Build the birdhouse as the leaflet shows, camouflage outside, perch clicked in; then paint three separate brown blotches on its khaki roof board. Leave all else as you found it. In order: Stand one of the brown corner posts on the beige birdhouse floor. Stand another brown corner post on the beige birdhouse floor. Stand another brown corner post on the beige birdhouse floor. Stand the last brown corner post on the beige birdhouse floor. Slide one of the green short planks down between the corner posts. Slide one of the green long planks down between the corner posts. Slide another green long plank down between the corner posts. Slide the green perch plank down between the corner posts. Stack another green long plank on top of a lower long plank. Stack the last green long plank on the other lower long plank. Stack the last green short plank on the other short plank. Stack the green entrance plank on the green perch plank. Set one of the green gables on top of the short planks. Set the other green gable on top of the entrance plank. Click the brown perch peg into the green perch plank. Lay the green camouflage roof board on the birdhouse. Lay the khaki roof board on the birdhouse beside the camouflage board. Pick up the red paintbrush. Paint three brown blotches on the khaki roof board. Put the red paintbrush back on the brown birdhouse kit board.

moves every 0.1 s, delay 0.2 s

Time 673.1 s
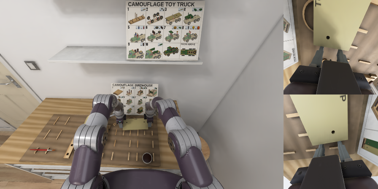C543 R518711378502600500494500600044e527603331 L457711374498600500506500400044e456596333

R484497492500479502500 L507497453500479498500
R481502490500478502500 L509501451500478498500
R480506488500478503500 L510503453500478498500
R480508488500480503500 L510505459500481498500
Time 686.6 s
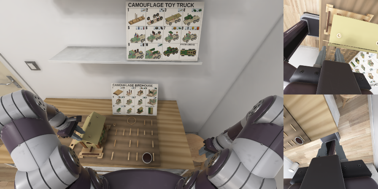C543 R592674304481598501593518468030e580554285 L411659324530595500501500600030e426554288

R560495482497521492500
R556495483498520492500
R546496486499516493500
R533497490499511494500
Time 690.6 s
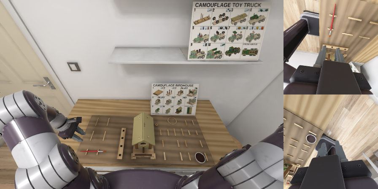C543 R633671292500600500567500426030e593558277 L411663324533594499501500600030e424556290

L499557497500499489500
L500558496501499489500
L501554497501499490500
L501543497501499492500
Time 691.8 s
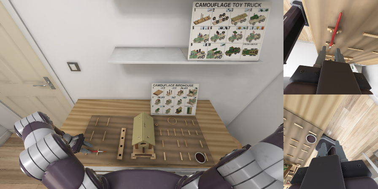C543 R633671292500600500567500426030e594558277 L412703322558582500500500600030e400594303

L500517500500500501500
L500518500
L500517500
L500512499
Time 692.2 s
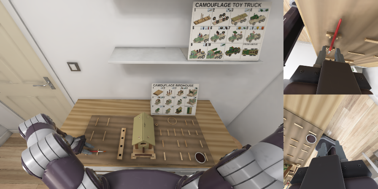C543 R633671292500600500567500426030e594558277 L412710322557582500500500600030e400598304

L500506499500500500470
L500502499
hold
hold
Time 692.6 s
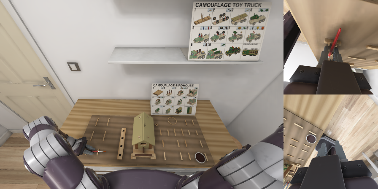C543 R633671292500600500567500426030e594558277 L412714322558582500500500600008e399603304

hold
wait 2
L500496499
L502491499
L509483499502502500500
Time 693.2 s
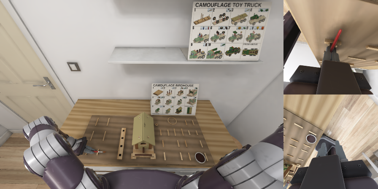C543 R633671292500600500567500426030e594558277 L412714322557582500500500600006e399603305

L517477500504505500500
L529472499506509500500
L541468499508513499500
L548466499510515499500
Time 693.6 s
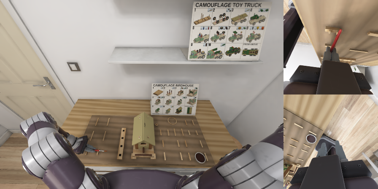C543 R634671292500600500567500426030e594558277 L417707322557582500505496600006e402596304

L551465498511516499500
L552464497511516498500
L552464498511517498500
L552465498511517498500
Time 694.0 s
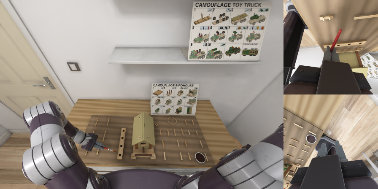C543 R633671292500600499567500426030e593558277 L438692322556583500527482595006e416581305

L553465498511516498500
L553465498511516498500
L552465498511517498500
L552465499511517498500
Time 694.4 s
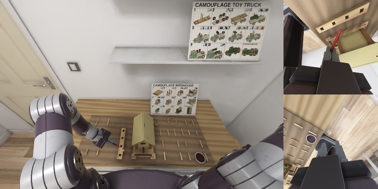C543 R633671292500600500567500426030e593558277 L460678321556583500548467581006e434566300

Re499500500 L552465499511516498500e532476477
Re499501500 L553467499512517498500e528477482
L554471499512518498500e525482484
L557479499512518498500e523492486
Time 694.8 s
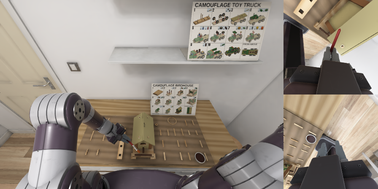C543 R633671292500600500567500426030e593559277 L483664321556583500566456561007e450556291

L559486499512518498500e523499490
L560495499513518498500e524504499
L560503499513519498500
L560508499513519498500
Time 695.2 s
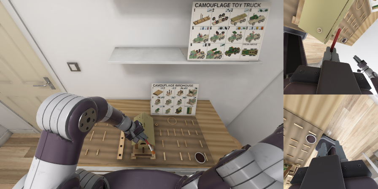C543 R633671292500600500567500426030e593559277 L508656321556583500579447532006e461551285

L560511499514519498500
L561513499515518498500
L561514498515518499500
L561514499517518500500
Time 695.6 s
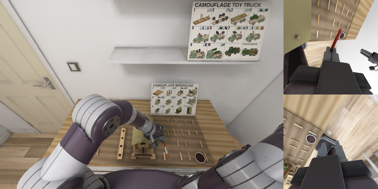C543 R633671292500600500567500426030e592559277 L534661321556583500583444498007e474556288

L561513500518517500500
L561513500519517500500
L561513500519517501500
L561513500519517502500
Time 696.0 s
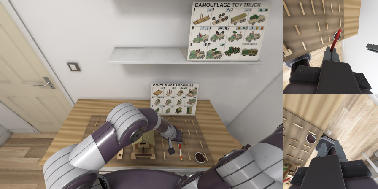C543 R633671292500600500567500426030e592559277 L560668321555583505579450464007e489566289

L560513500518517502500
L555511500517515502500
L549510500515513502500
L546510499514513502500
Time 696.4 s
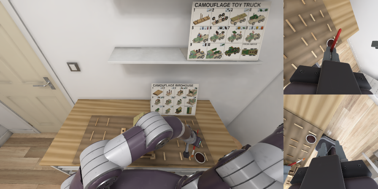C543 R633671292500600500567500426030e592559277 L585675321553584513568467434007e508576290

L543513499513512502500
L536515500511510502500
L524515500508506501500
L512512500505503500500
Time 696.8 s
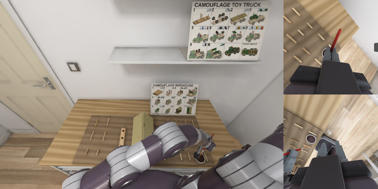C543 R633671292500600500567500426030e592559277 L604680321552583519555485418007e521588289

L504507500
L500503500
hold
hold
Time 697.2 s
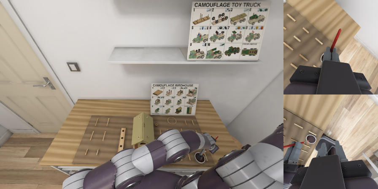C543 R633671292500600500567500426030e592559277 L609685321552582522551490415007e525597287

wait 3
L497499500
hold
hold
L499499499
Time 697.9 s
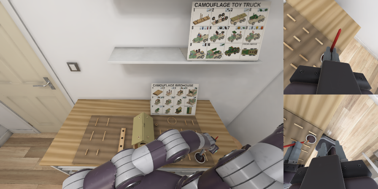C543 R633671292500600500567500426030e592559277 L609685321553582522551490415007e525598288

hold
L499500499
L499504498
L499508497
L499513496500501499500
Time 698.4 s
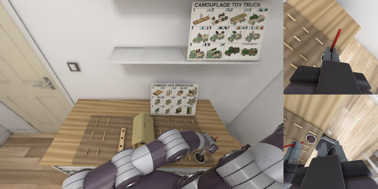C543 R633671292500600500567500426030e592559277 L609685321553582522551490415007e525598288

L498515495
L498514495
L498511496
L497507497
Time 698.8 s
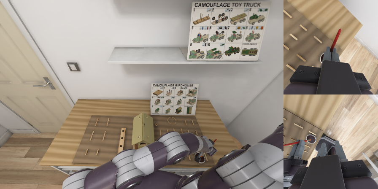C543 R633671292500600500567500426030e592559277 L609691320553582522551490414007e526601287

L498503498
hold
hold
L497503499
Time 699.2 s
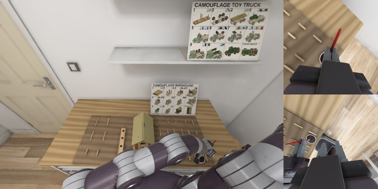C543 R633671292500600500567500426030e592559277 L609694319554581522551490414007e526603287

hold
hold
hold
L497502500
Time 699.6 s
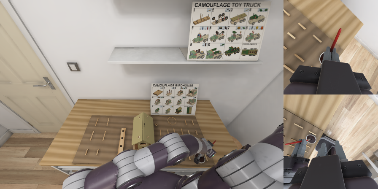C543 R633671292500600500567500426030e592559277 L609694319554581522551489414006e526603287

L496502501
L496501502
L496499502
L495496503
L492491506
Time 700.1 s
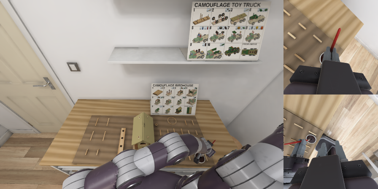C543 R633671292500600500567500426030e592559277 L608694320554581522551489414007e526603288

L488485508501500502500
L477480513502501504500
L466477518504501506500
L456476524505501508500
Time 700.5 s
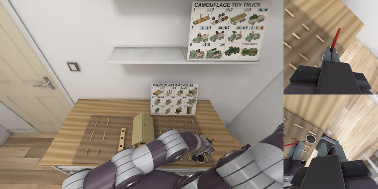C543 R633671292500600500567500426030e592559277 L605691322553582522551491414007e525599289

L450476528505501509500
L448476530505502510500
L448476530505502510500
L447476530506501510500
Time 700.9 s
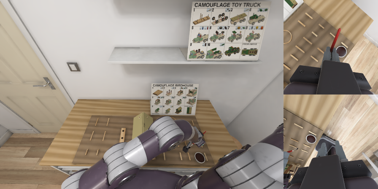C543 R633671292500600500567500426030e592559277 L588681331545585526549501413007e517583293

L447475530506501511500
L446475530506501511500
L446475530505502511500
L447476529505502511500
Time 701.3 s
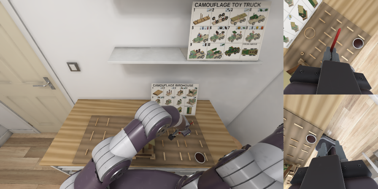C543 R633671292500600500567500426030e592559277 L566671344534588532545515412007e506570297

L450477527505501510500
L458480522504501508500
L468485516503500507500
L480491510502500505500
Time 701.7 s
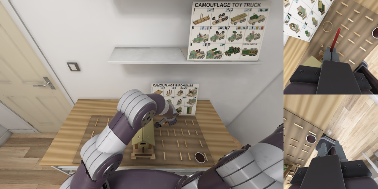C543 R633671292500600500567500426030e592559277 L547662355523590537540526412007e495561299

L491495505
L497497501
hold
hold
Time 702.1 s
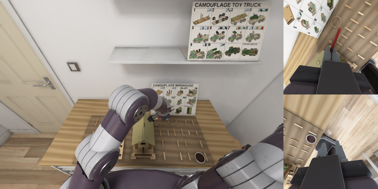C543 R633671292500600500567500426030e592559277 L535657361516590540537532413007e490558299

hold
L497500501
L494501502
L492503503
L491504502
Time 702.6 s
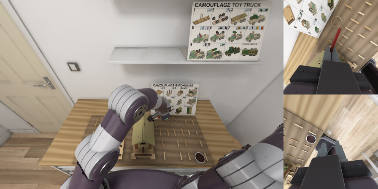C543 R633671292500600500567500426030e592559277 L535657361516590540537532413007e490558300

L492504501
L494503501
L495502500
L497501499
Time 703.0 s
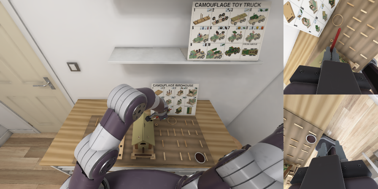C543 R633671292500600500567500426030e592559277 L532659362516590540537532413007e489559301

hold
hold
hold
L498500499
